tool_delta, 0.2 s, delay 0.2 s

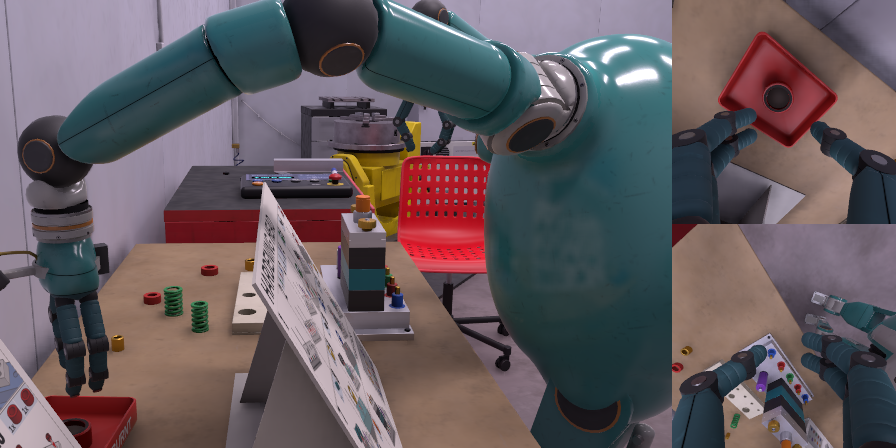R 171 151 1350, 0 100 0, 91 0 -41, 34, tips 0 -26 145, 12 25 147, -12 25 147. L -277 324 702, 1 100 1, -56 -1 83, 53, tips 0 35 145, 12 -35 146, -12 -35 146. Base. Camera 414, 0 22 97, 100 -1 0

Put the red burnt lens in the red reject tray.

R500500500500500500501t500499500i500500500m500500500 L454524444500500500501t500500500i500499500m500500500 B500500500
